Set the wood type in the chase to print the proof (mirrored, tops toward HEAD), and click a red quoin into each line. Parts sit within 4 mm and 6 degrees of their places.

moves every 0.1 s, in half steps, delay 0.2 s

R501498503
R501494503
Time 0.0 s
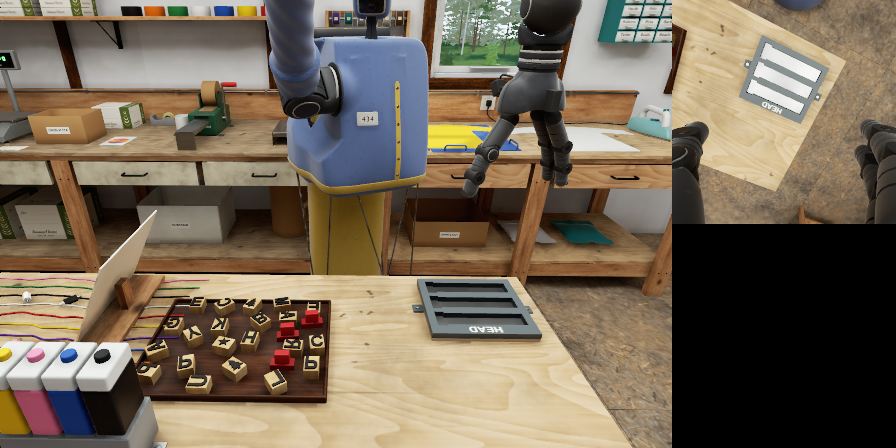C527 R579562417500600500593500535152t500408677i515590678m485590678e479459465

R501484503e502492496
R503470504e505478496
R503458504e505466496
R501452503e504460497
R501446503e503458499
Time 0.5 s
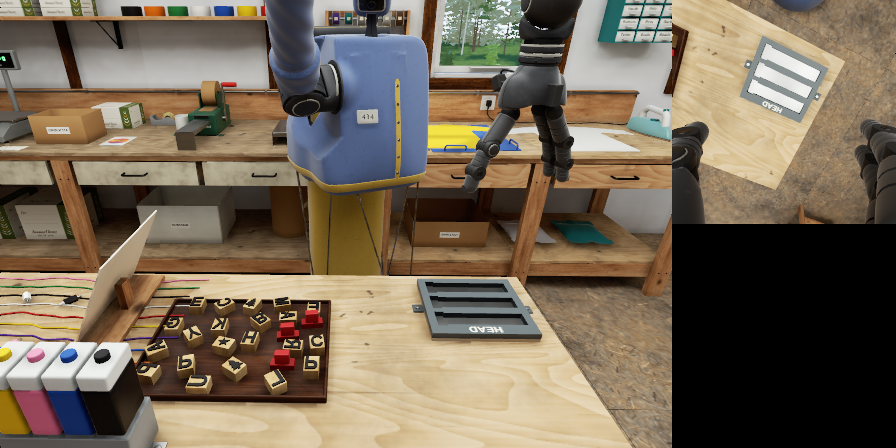C527 R579559417501600500593500535152t500408677i515590678m485590678e478456465

R501450503e504460497
R501452503e504462497
R501456503e504464497
R503460504e503466495
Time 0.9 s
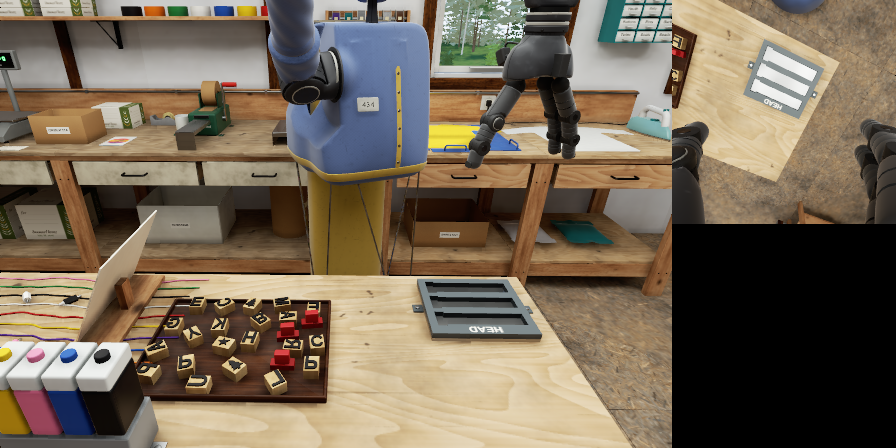C527 R579549417501600500593500536152t500408677i515590678m485590678e479446465

R503456504e503464495
R503454504e502462496
R500456504e504462497
R500458504e503464495
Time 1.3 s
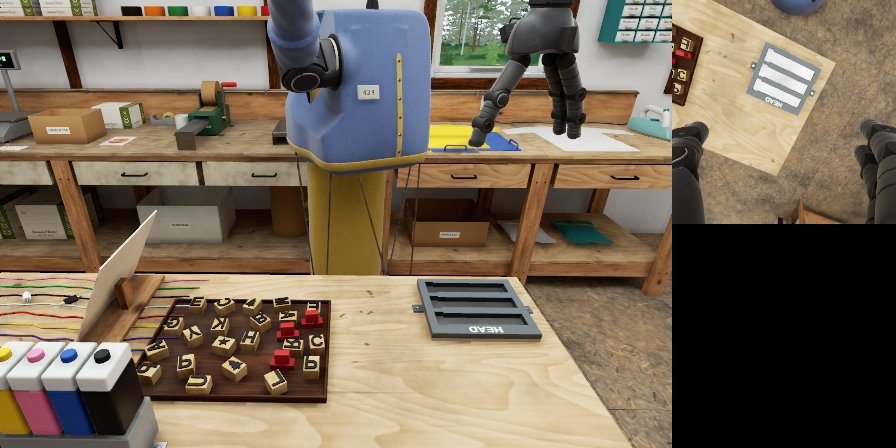C527 R579540417501600500593500536152t500408677i515590678m485590678e479437465

R501456503e503462495
R501456503e505462496
R503456504e505462496
R503460504e503464495
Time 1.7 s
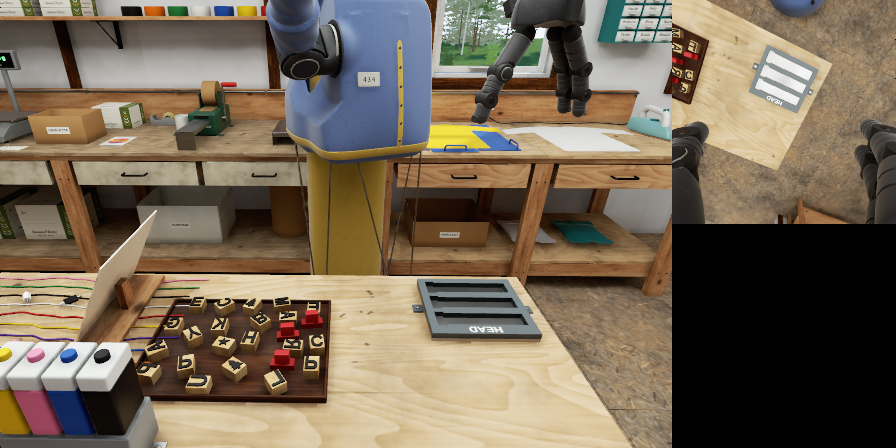C527 R579531417500600500593500535152t500408677i515590678m485590678e478428465

R503468504e502470492
R501482503e502484492
hold
hold
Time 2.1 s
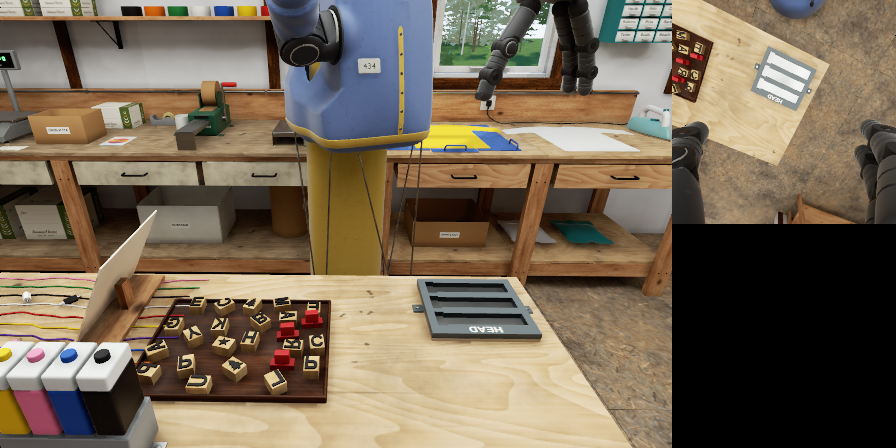C527 R579523417500600500594500535152t500408677i515590678m485590678e479420465

hold
hold
hold
B501501497
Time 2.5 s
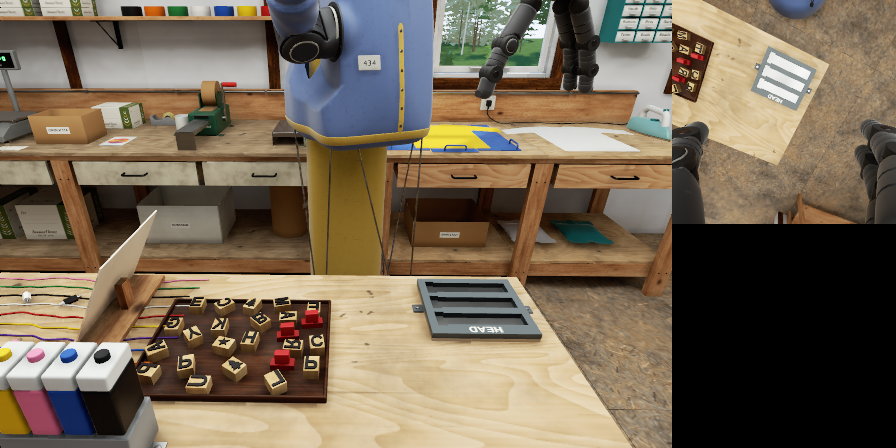C527 R579522417501600500593500535152t500408677i515590678m485590678e478419465

B504506488
B508512475
B513517461
B517522450
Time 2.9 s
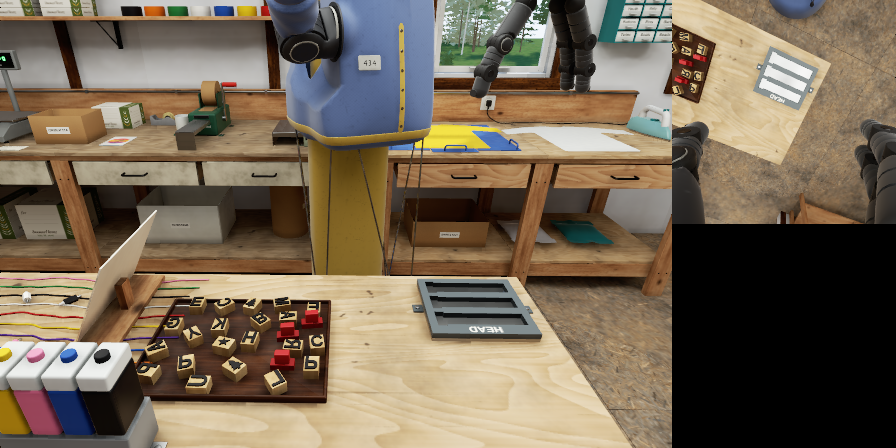C527 R576522415501600500594500533152t500408677i515590678m485590678e478419465

B520527440
B523530433
B525532428
B526533425
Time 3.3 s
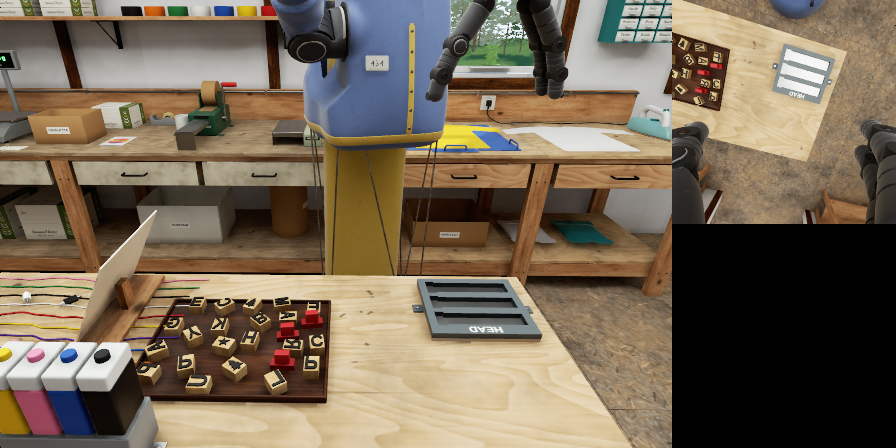C527 R557522405500600500598500518152t500408677i515590678m485590678e469419469

B526533424
B525532427
B523530433
B520527440
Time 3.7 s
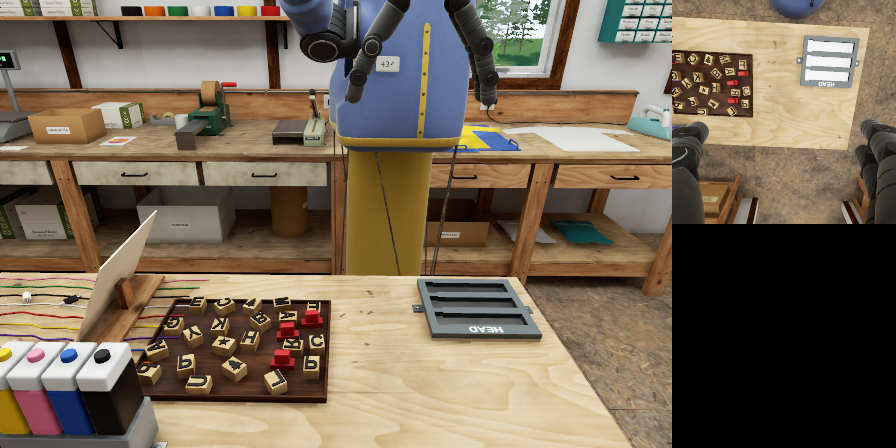C527 R527522396501600500600499495152t500408677i515590678m485590678e455419479

B517523450
B513517461
B508511474
B504506488
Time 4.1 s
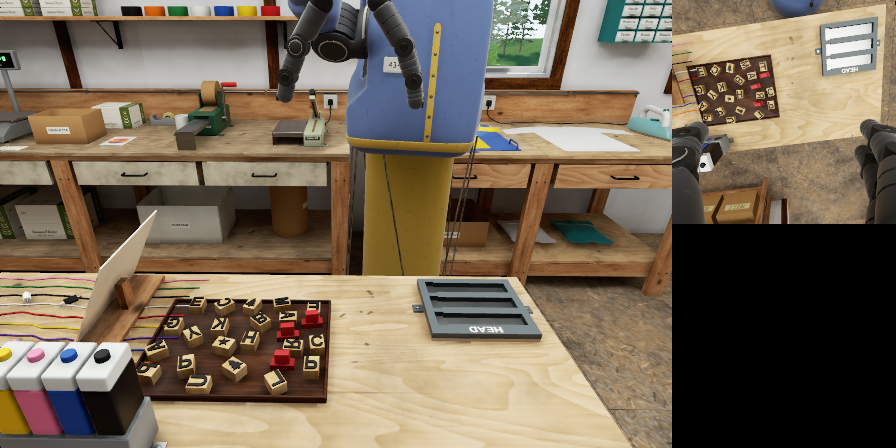C527 R505522394501600500598499479152t500408677i515590678m485590678e446419488

hold
hold
hold
hold
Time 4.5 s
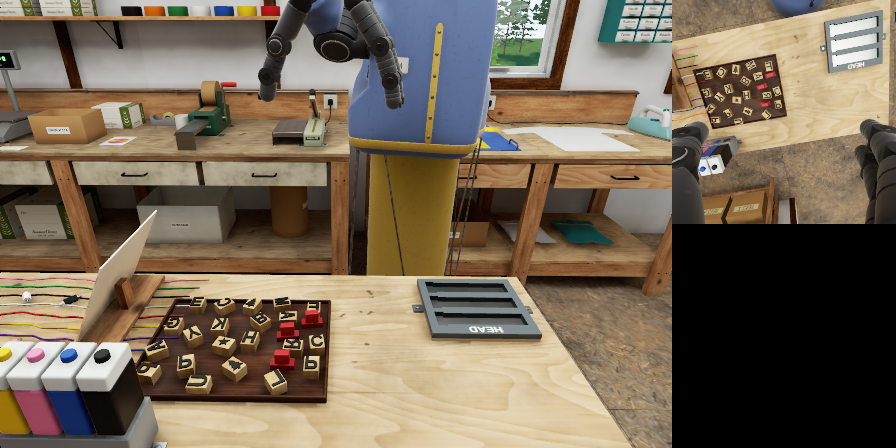C527 R500522394501600500597499476152t500408677i515590678m485590678e444419491

hold
hold
hold
hold
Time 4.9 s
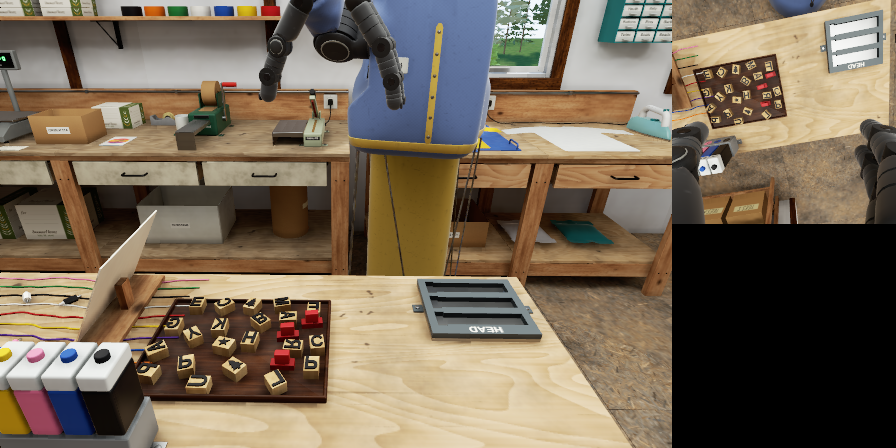C527 R500522394500600500597500476152t500408677i515590678m485590678e445419491

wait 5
R490498506500496500500t500506500i500494500m500494500
R476498510500494500500t500512500i500488500m500488500
R455498516500490500500t500511500i500489500m500489500
R435500524500484500500t500509499i500490499m500490499
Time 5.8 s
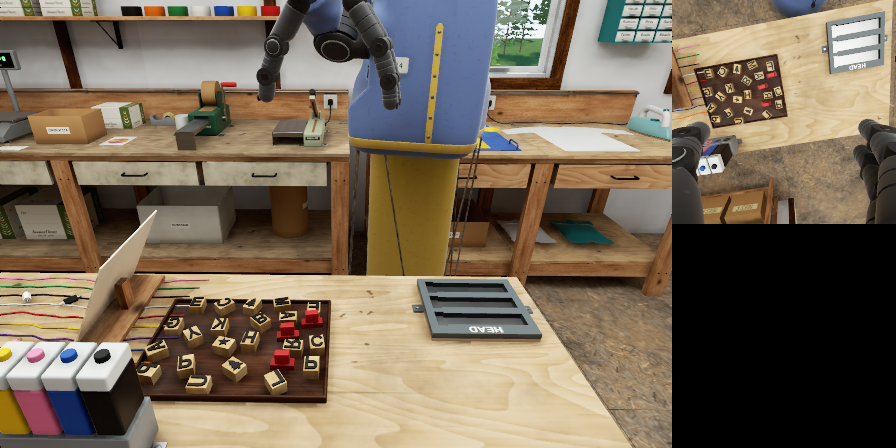C527 R499522394500600500597500477152t500410677i515589678m485589678e444419491

R411502529500480500500t500507499i500489499m500489499e449500540
R393504533500480500500t500506500i500489500m500489500e445498548
R385508536500478500500t500506500i500488500m500488500e442502548
R383514537499476502500t500507500i500487500m500487500
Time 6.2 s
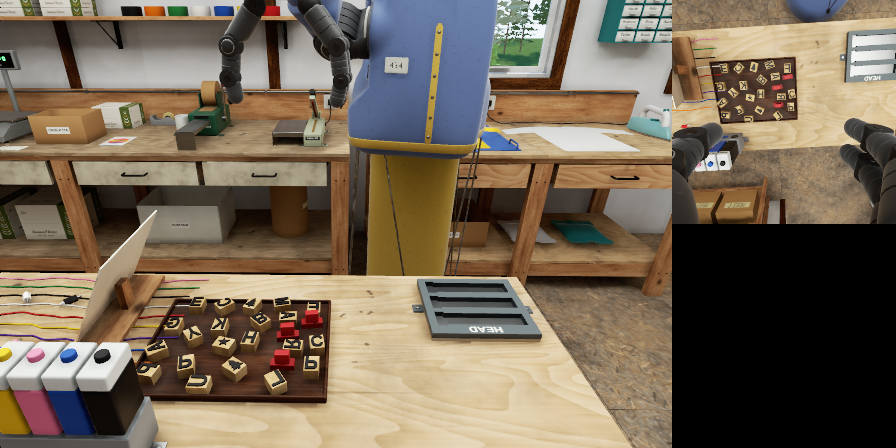C527 R482523399501600500599499489124t500425676i515571678m485571678e435419499

R384518538501474503500t500508500i500488500m500488500
R384520538501472503500t500508500i500495500m500495500e449512543
R385522536501472503500t500509500i500495500m500495500e451512544
R387526537498472504500t500509500e435536540
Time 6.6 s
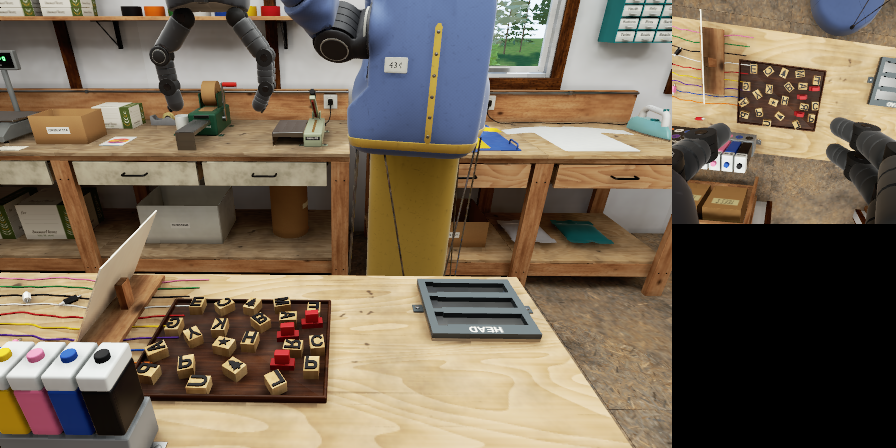C527 R456527407501600500600499508101t500433677i515557678m485557678e421420510

R389534538497472505500t500501500i500499500m500499500e431546540
R387542537496472507500t500509500i500490500m500490500e441538543
R392546535495472509500t500501500i500499500m500499500e434550542
R398550534494474511500t500504500e432560543
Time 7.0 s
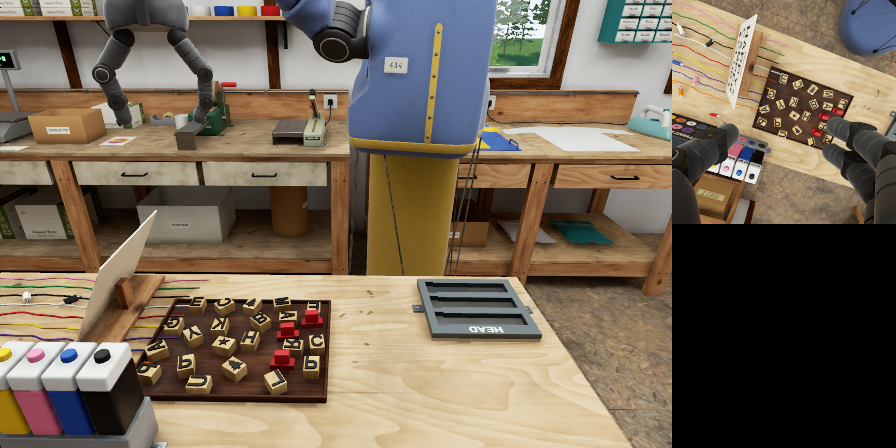C527 R430534414499600498596502529091t500440677i515554678m485554678e408425521

R401560533493476512500e433566541
R406568531493476512500e433574541
R417578528493476512500e435582536
R429586526494478511500e441588529
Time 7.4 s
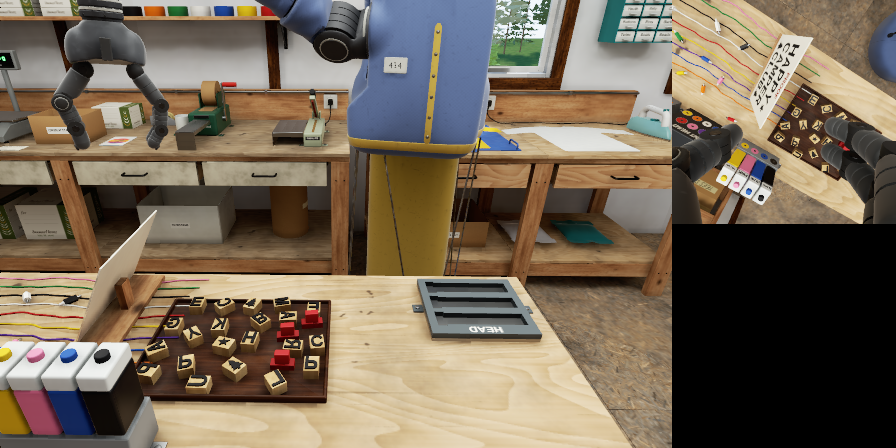C527 R407547421493599493588510547085t500445677i515552678m485552678e394436532

R449582518494482511500e456572522
R466576513495484509500e466566513
R484562509498488508500e471562507
R493548508497494505500e479552500
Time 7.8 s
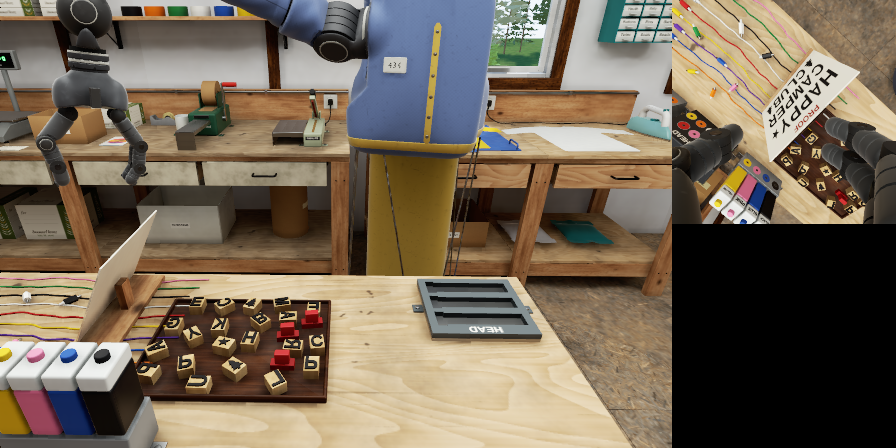C527 R392565425487598488578518560085t500445677i515553678m485553678e382452539

R501530503498498504500
R502516501
R502506501
hold
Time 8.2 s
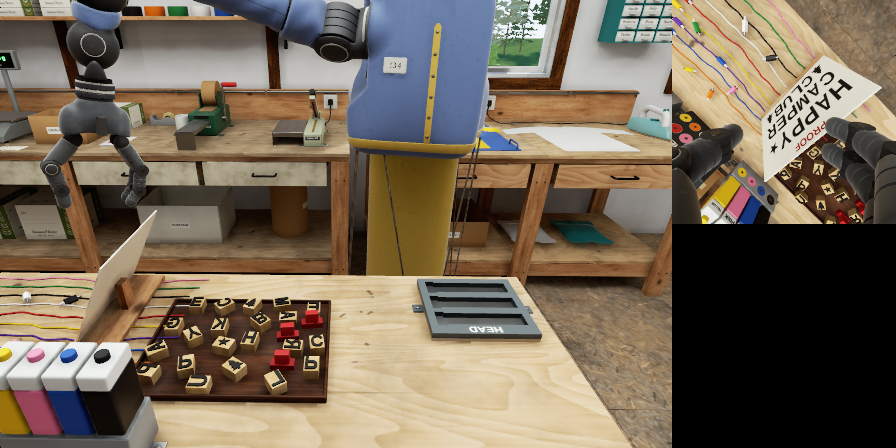C527 R390575426485598486575521563085t500445677i515553678m485553678e378462540

hold
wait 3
R505492503
hold
R505494503
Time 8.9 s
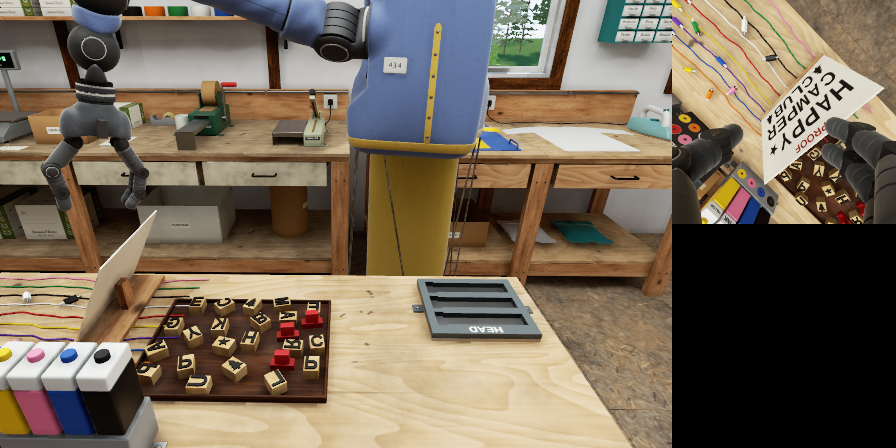C527 R390576426485598486575521563085t500445677i515553678m485553678e378462539

hold
hold
R513496500499510497500t500501500i500498500m500498500
R528498499498522495500t500510496i500490494m500490494
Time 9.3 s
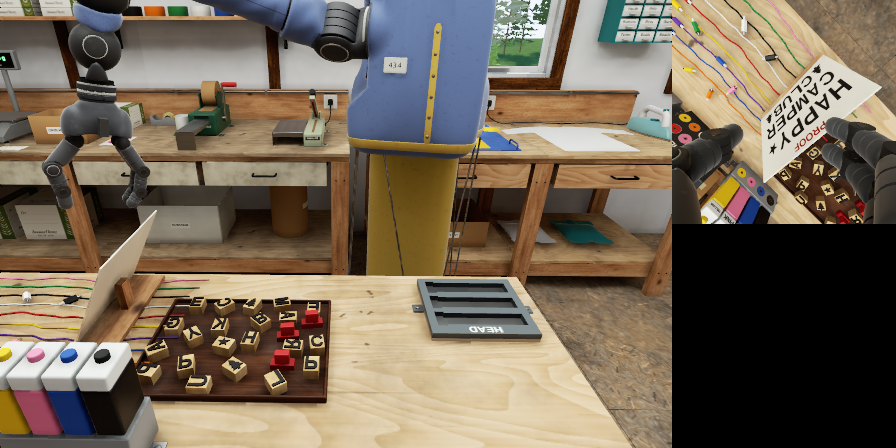C527 R390575426485598486575521563085t500445677i515553678m485553678e378462540

R545500497498538492500t500512493i500488491m500488491
R562502495497554489500t500512489i500487486m500487486
R583506493498566487500t500512486i500488487m500488487e515504456
R600512492499574486500t500511489i500489492m500489492e520504447
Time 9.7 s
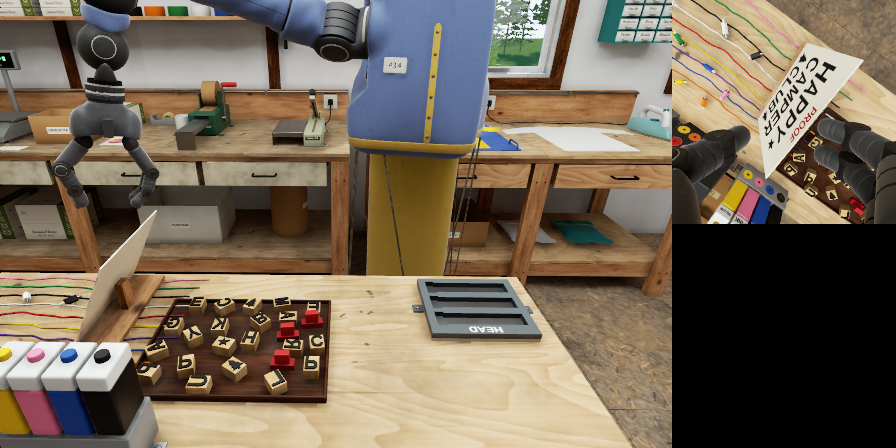C527 R397576426487598488588518545063t500456672i515541671m485541671e378463537

R601518491499578486500i500491496m500491496e519514444
R594526494501578485500i500497499m500497499e515524447
R590530494500578487500t500502499i500497499m500497499e514528449
R585532494501580489500t500503500e516528449
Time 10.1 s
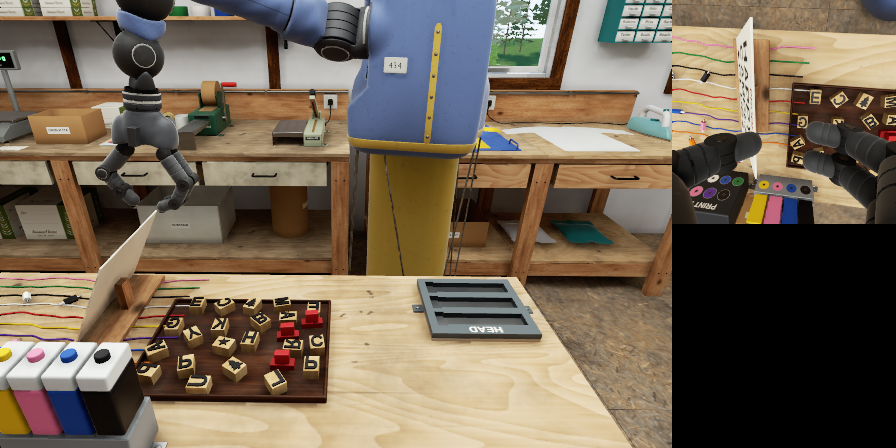C527 R417580424491599493599508491038t500468659i515528660m485528660e382463527

R582536494501582489500t500498503i500495498m500495498e516534449
R581544494503582490500t500503500i500499500m500499500e516538449
R578552494502582492500e516544449
R575562495501584494500e516552449
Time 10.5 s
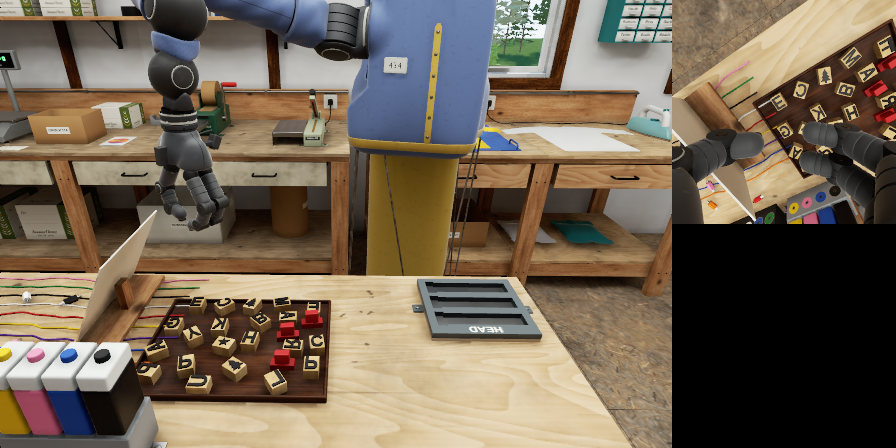C527 R435588422497600498577501437034t500469660i515525659m485525659e386468516

R573570496500586496500e515558451
R565578497499582497500e517564452
R556584496500578500500e514566457
R541580499500570500500e512566465
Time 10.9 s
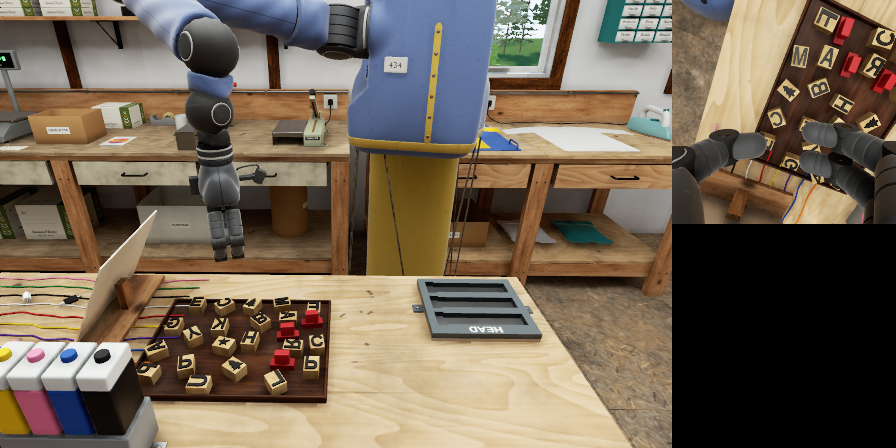C527 R451602421500600500525500403031t500472658i515526660m485526660e390478504

R528570499497562501500e504558480
R516556500497546501500e503548486
R510544503498528499500e503536490
R505530503498514499500
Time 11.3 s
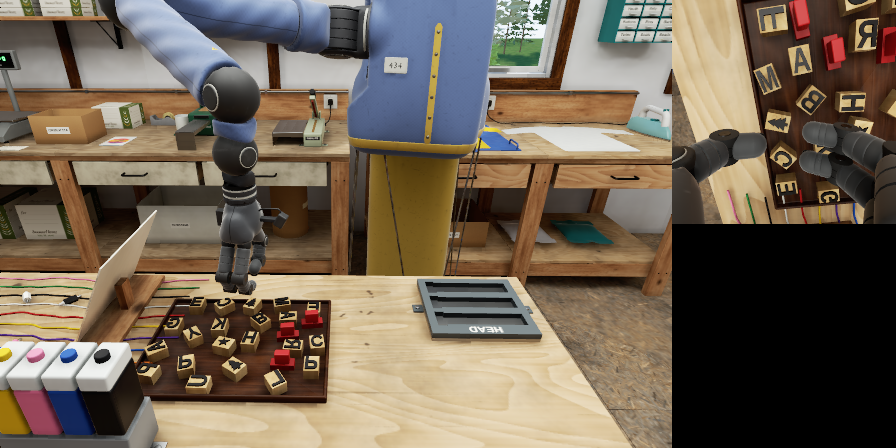C527 R459620420500600500476500403031t500472658i515526660m485526660e393490496

R504516502
hold
R502500501
R502498501
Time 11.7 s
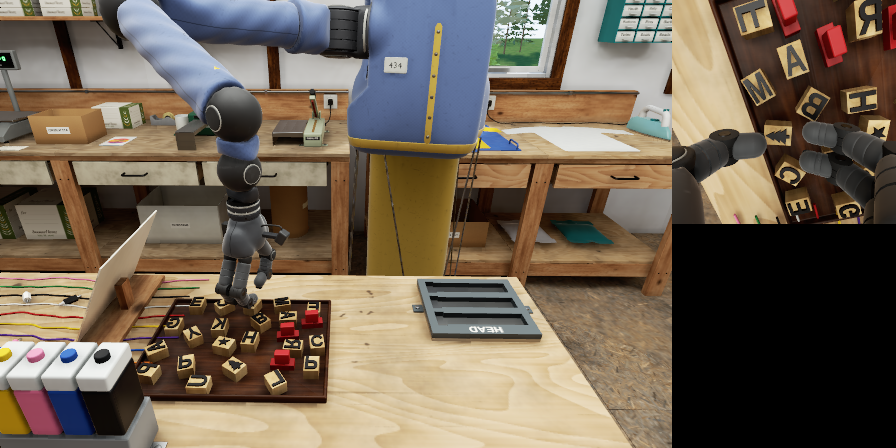C527 R459626420500600500467500406031t500472658i515526660m485526660e394495494

hold
hold
R499500506
R494502511
R493508512
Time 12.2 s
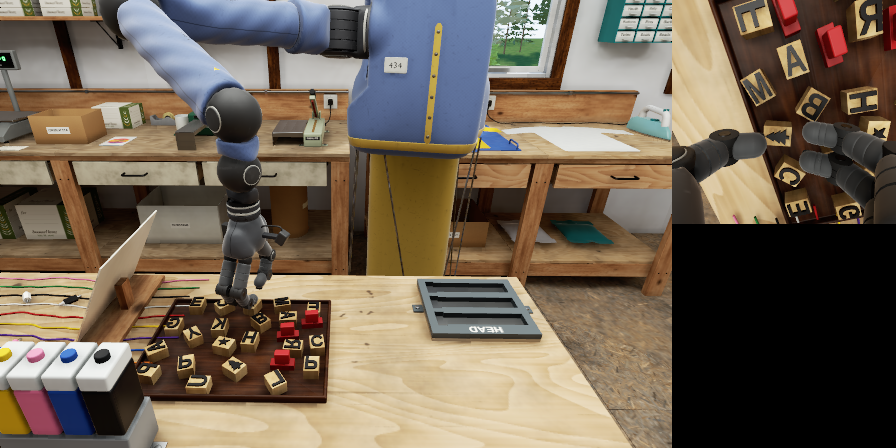C527 R459626420500600500467500406031t500472658i515526660m485526660e394496494

R494512511502500501500
R498518508
R501522503
R502520501
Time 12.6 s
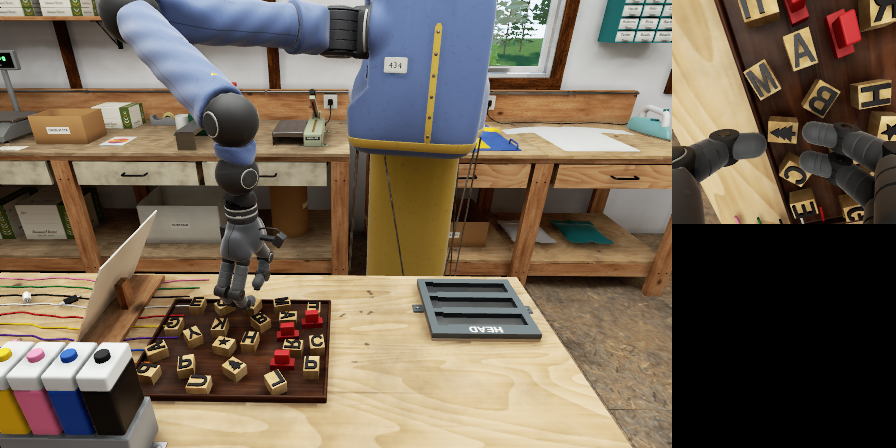C527 R457629422500600501467501406031t500472658i515526660m485526660e393497496

R502516501
R504510502
R504504502
hold
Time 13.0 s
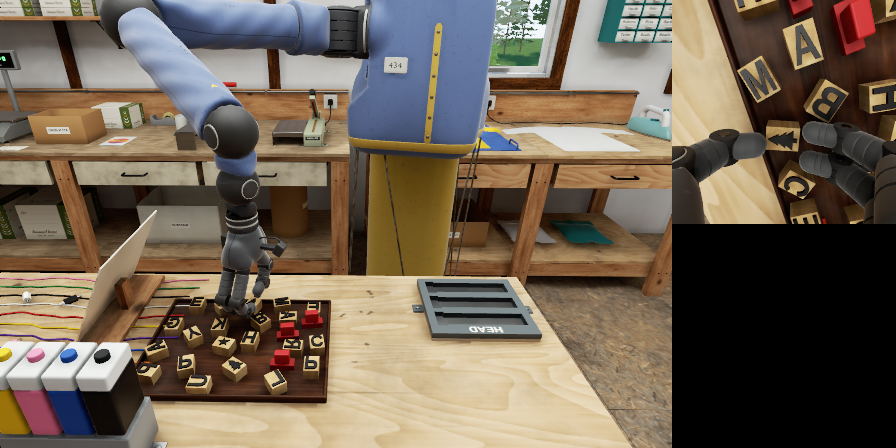C527 R457633422500600501467501406031t500472658i515526660m485526660e393500495

R502498501t500502500i500497500m500497500
Rt500504500i500495500m500495500
hold
Rt500499500i500499500m500495500
Rt500501499m500499500
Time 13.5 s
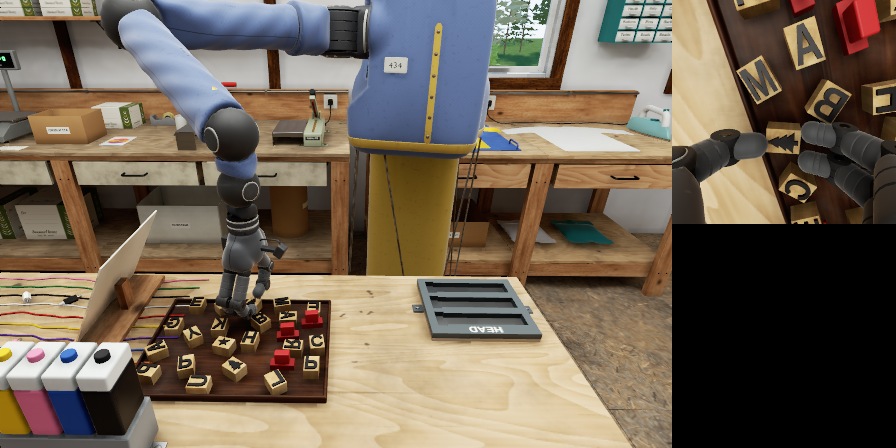C527 R457634422500600501467501406028t500474659i515524660m485524660e393501495

Rt500503498i500498499m500499499
Rt500505498m500499499
R502492501t500506498i500496499m500497499
R502488501m500496499
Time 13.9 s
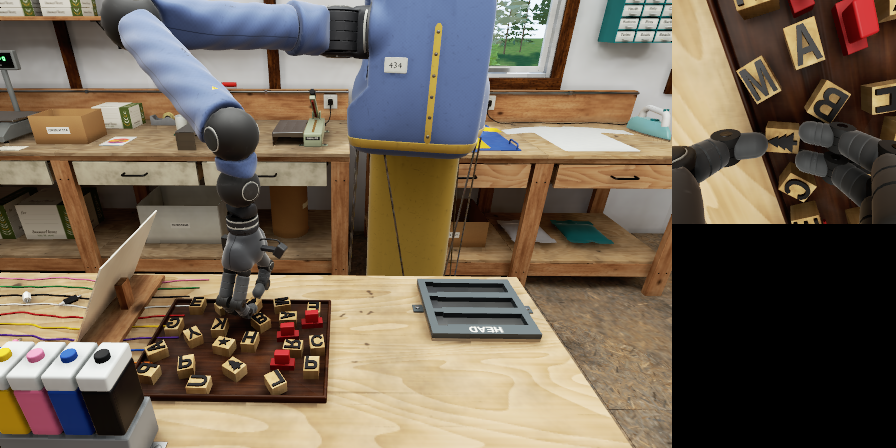C527 R457634422500600501467501406027t500473659i515523660m485522660e393501495

R502478501t500506497i500495498m500495498
R504468502t500507497i500494498m500494498e497480505
R504462502
R504460502
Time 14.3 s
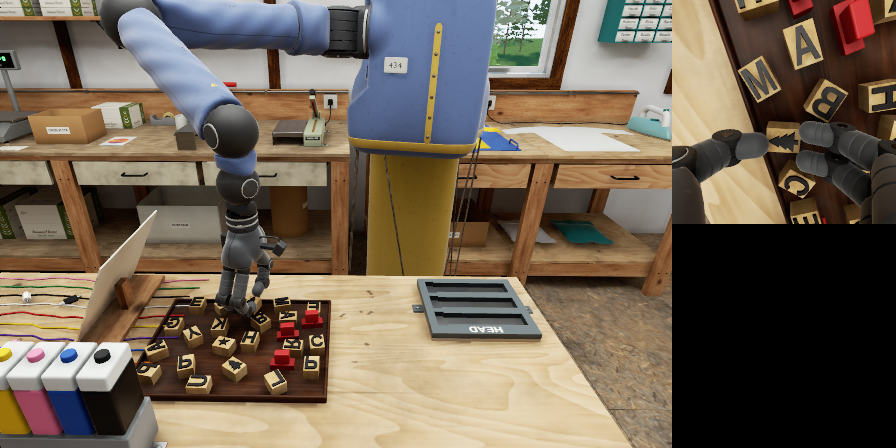C527 R457632422500600501467500406026t500474659i515523660m485523660e393500495

R502472501
hold
R502498501
hold
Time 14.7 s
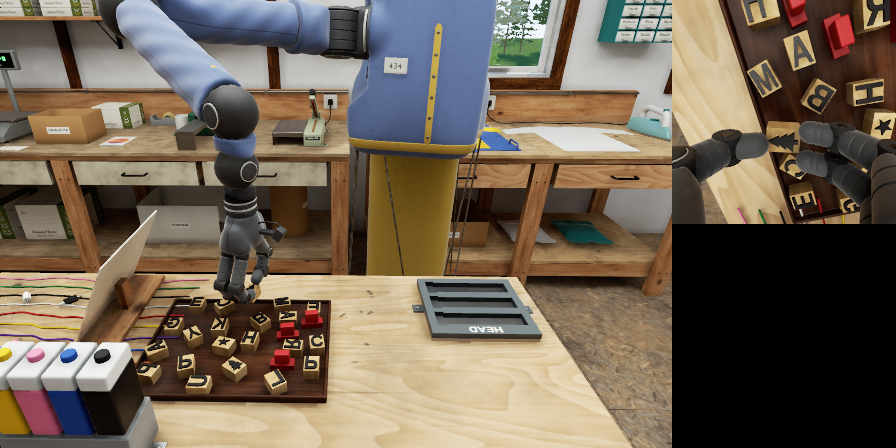C527 R457625422500600500467500405026t500474659i515523660m485523661e392495497

hold
R504486502500492500500
R506472501500480500500
R512454502500464500500
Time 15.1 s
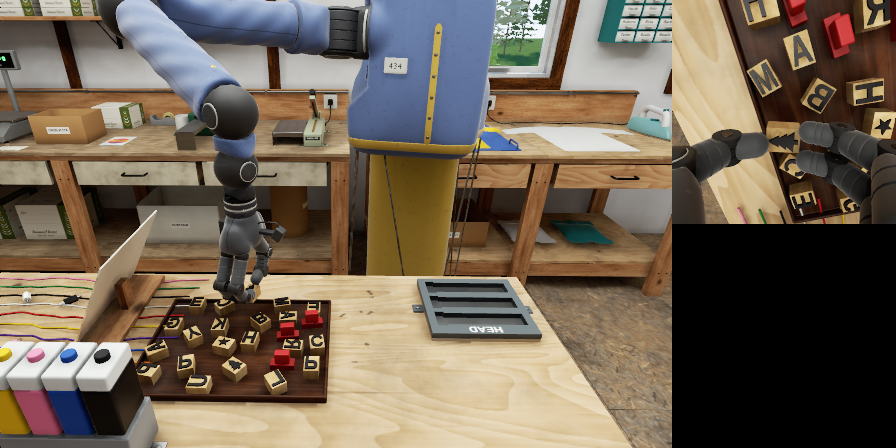C527 R457625422500600501467501406026t500474659i515523660m485523661e392495496

R522438501500452500500e508458498
R545424501500440500500e516444491
R567418502500432500500e530442478
R586424501500426500500e540448467
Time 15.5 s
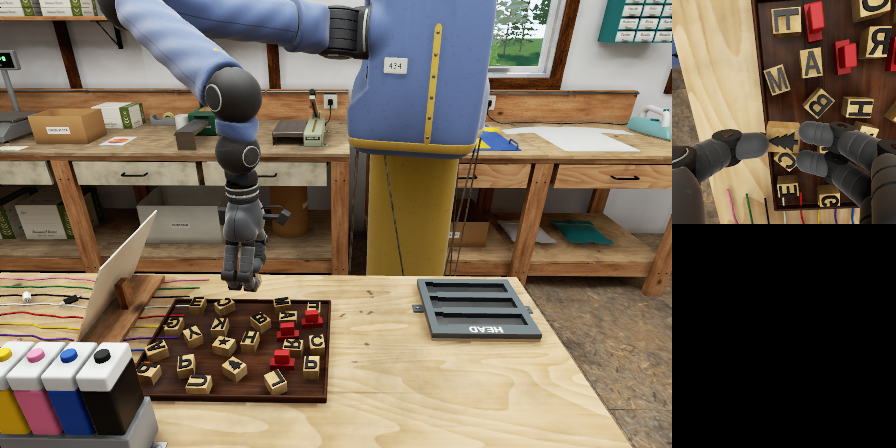C527 R460616422500600500491500400026t500474659i515523660m485523661e393489497

R598432500501422498500e549452460
R606446502503416499500e558456452
R610454503500412500500e563460450
R614460503500408500500e570464447
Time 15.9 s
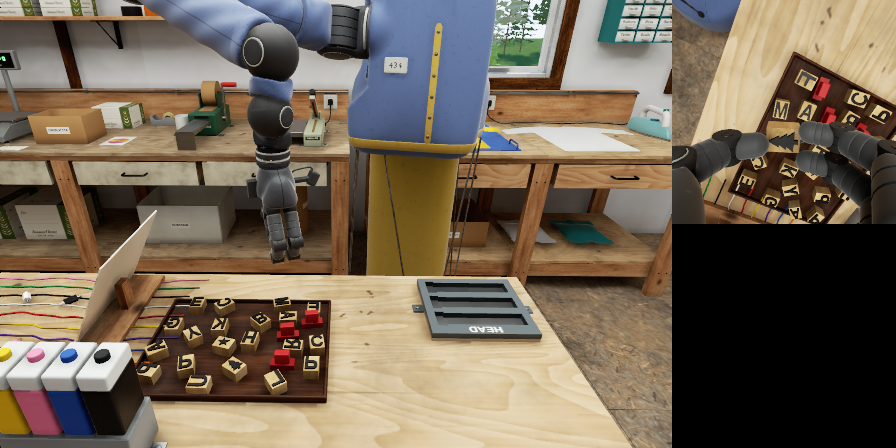C527 R477601423500600500545500410026t500474659i515523660m485523661e401476490

R614464503501406498500e573464449
R616472504501406498500e578466449
R616476504501404498500e581470451
R617480502501404498500e583476452
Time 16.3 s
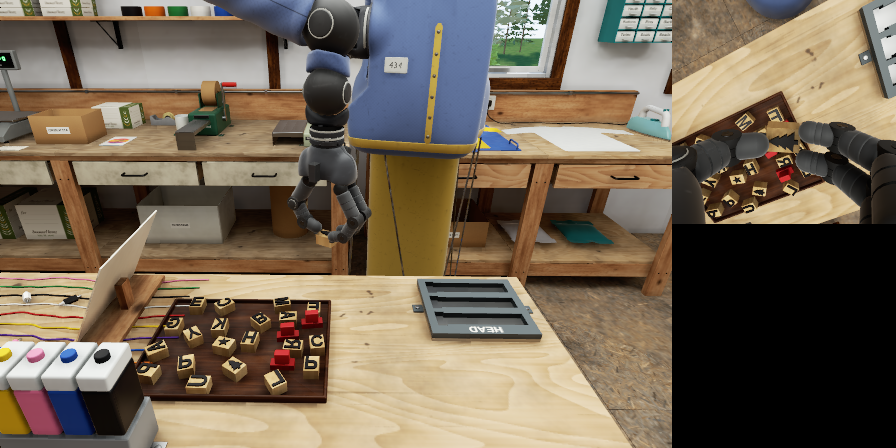C527 R500592423500600500591500459026t500474659i515523660m485523661e417467479

R617484502501406498500e589476453
R619486503501408498500e594476455
R620488501499410497500e597478459
R619494503499414497500e598484462
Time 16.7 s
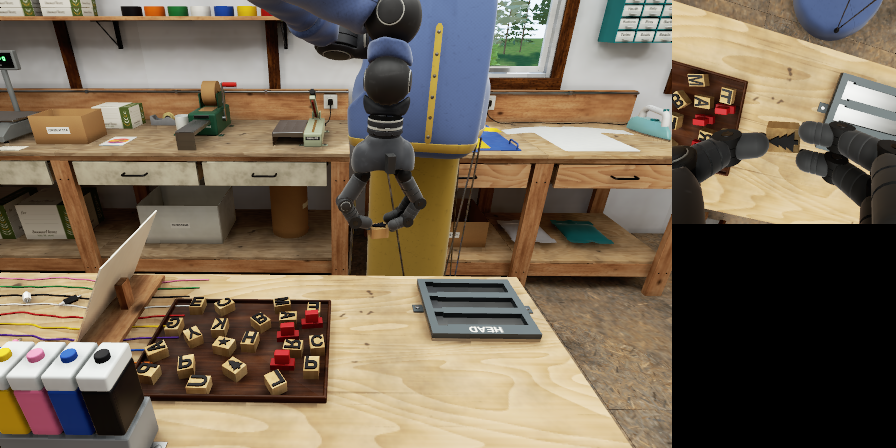C527 R525589423500600500596500528026t500474659i515523660m485523661e436460468

R619498503499418497500e599488465
R616502504498424499500e599492467
R612504503498430499500e599494472
R600506504501436498500e589498478
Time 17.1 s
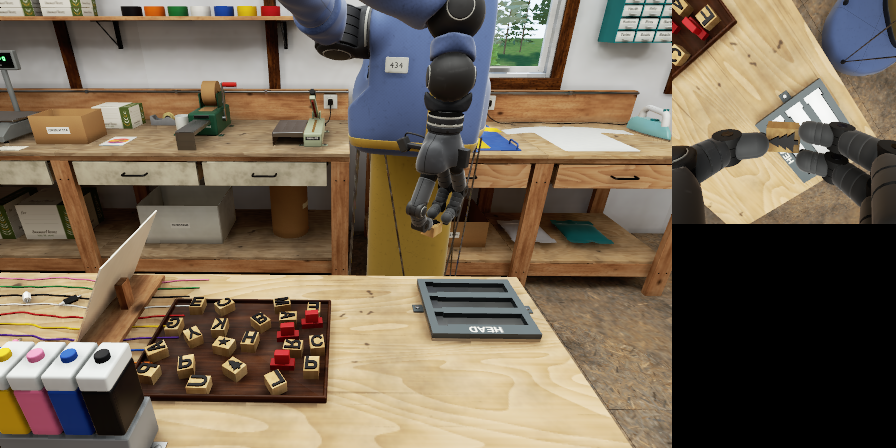C527 R548587424500600500565500576026t500474659i515523660m485523661e459455460

R585508503501444498500e575502484
R567510502499460497500e558508486
R549512502498474499500m500494497e541510488
R531512501498488499500e527510492
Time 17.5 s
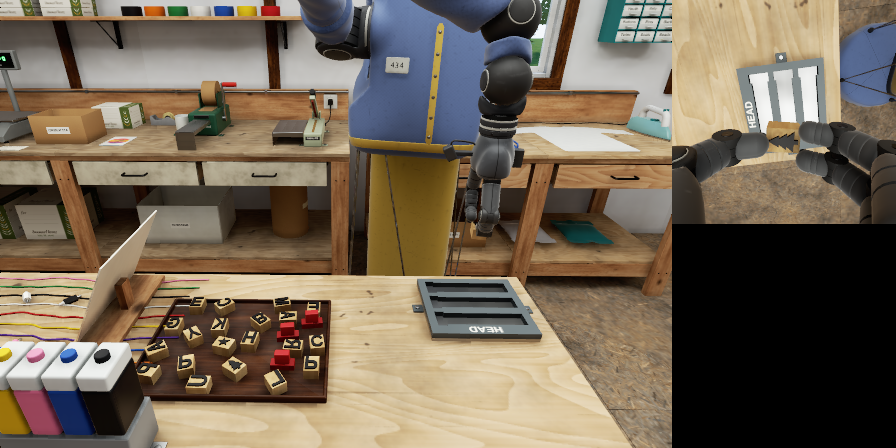C527 R570589424500600501519499598026t500474659i515523660m485523661e480453455

R520510502
hold
hold
R501498503
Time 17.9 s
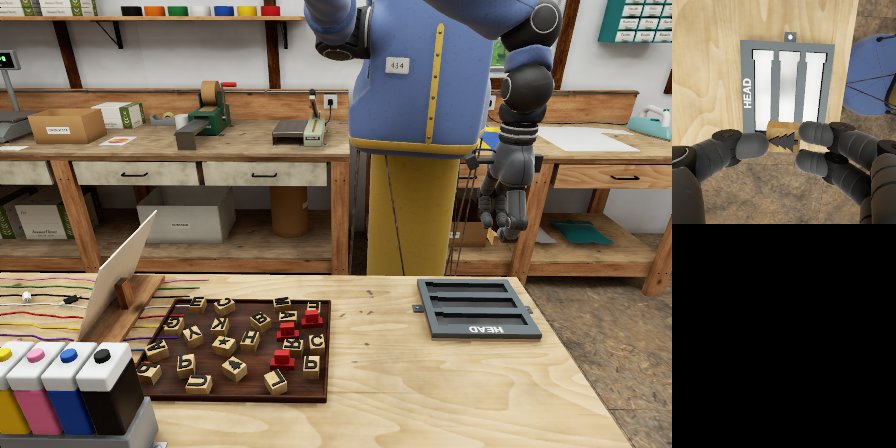C527 R580592424500600500502500600026t500474659i515523660m485523661e487454453

hold
hold
hold
hold
R502500501
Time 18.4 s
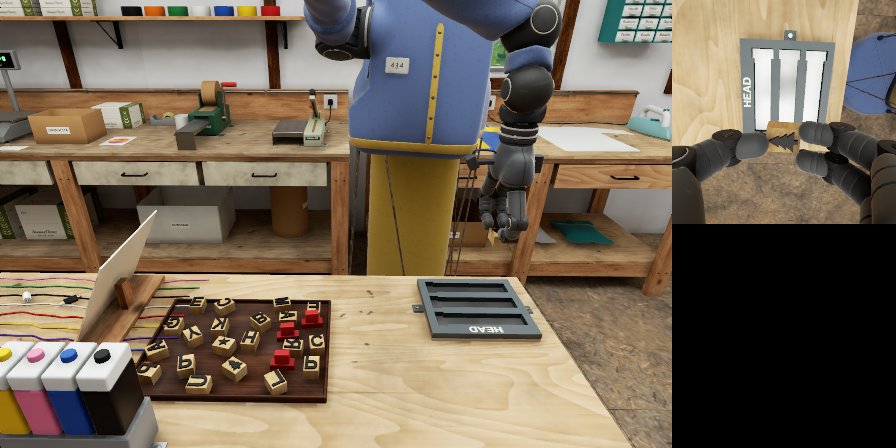C527 R580592424501600500503500600026t500474659i515523660m485523661e487455453

hold
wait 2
R509500512498498499500
R519504524
R529518538496500500500
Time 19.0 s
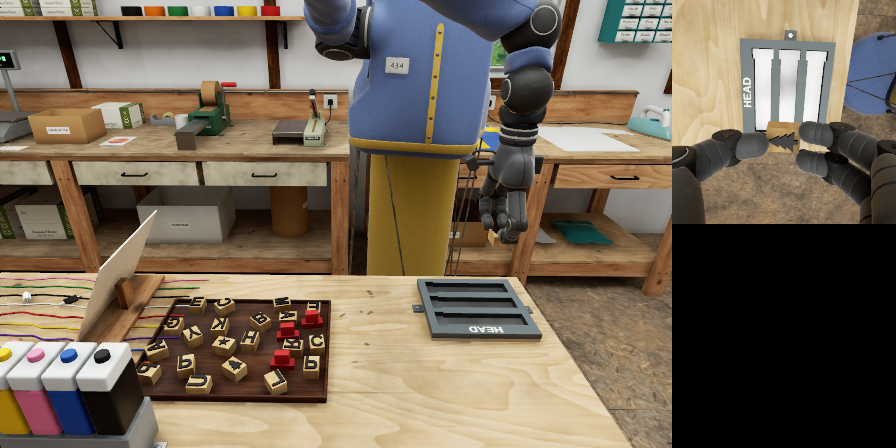C527 R580593424501600500503500600026t500474659i515523660m485523661e487455453

R538538548495500502500
R542568552493498501500
R540592549493498501500e554558475
R529594538491500500500
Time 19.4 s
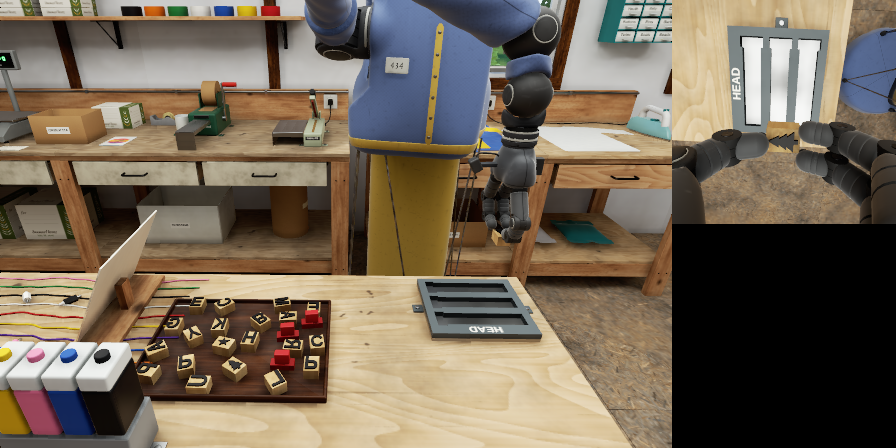C527 R585597431501600497502503600026t500474659i515523660m485523661e491457451

R521584525491500500500
R510568515493500501500
R504552509493498501500
R502534505
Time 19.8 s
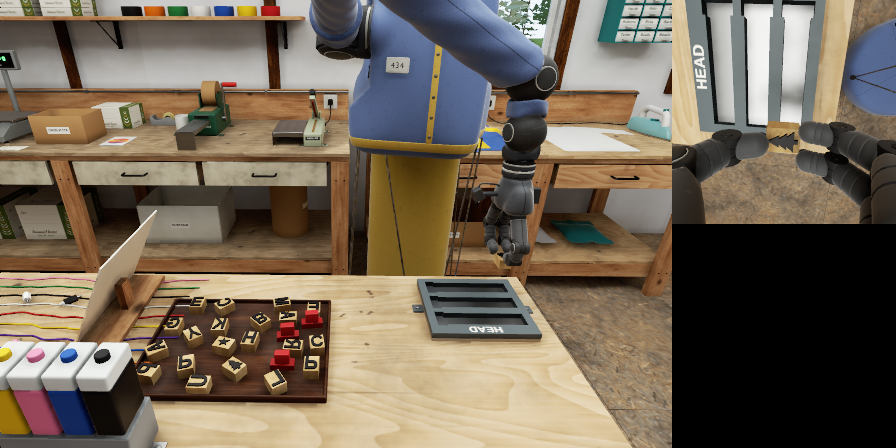C527 R592617439501600492502508600026t500474659i515523660m485523661e501470447

R503520504496500500500
hold
R499500502
hold
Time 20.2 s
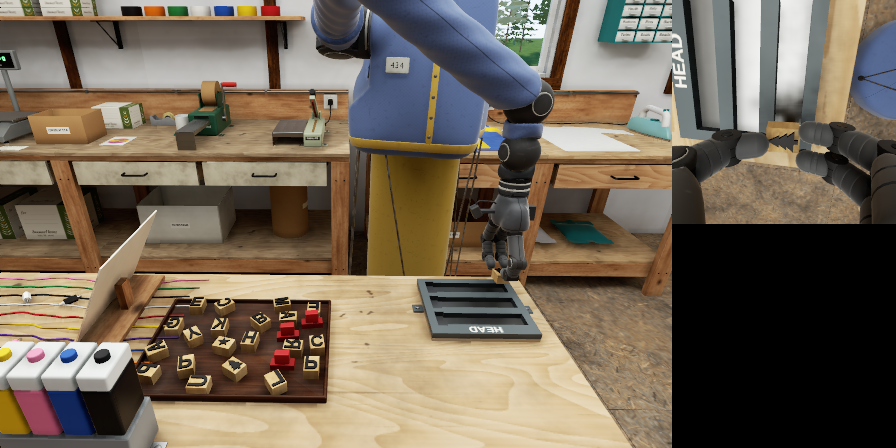C527 R592625440500599488501512599026t500474659i515523660m485523661e505476445

hold
hold
R504502502
R504508502e501504498
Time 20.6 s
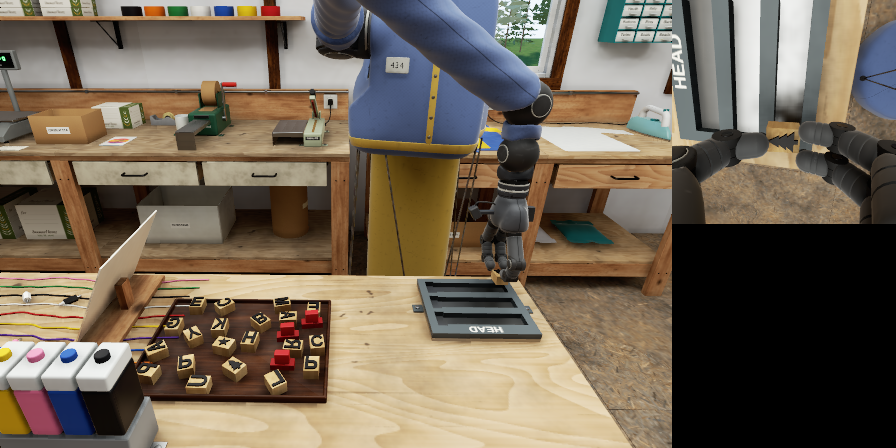C527 R592626440500599487501513599026t500474659i515523660m485523661e505476445

R503510504
R501508503502500501500
R502510501
R502510501e496522495
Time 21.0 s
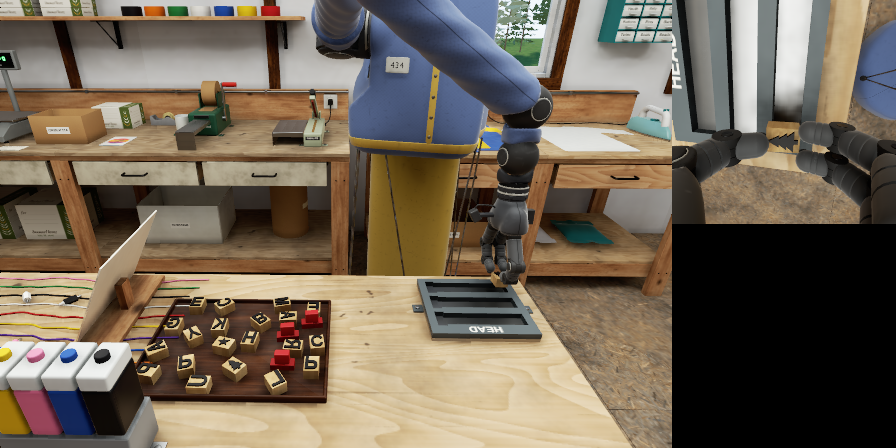C527 R592628440500599488501512599026t500474659i515523660m485523660e506477445

R504508502e488532493
R503506504e481538492
Re485530494
R500502504
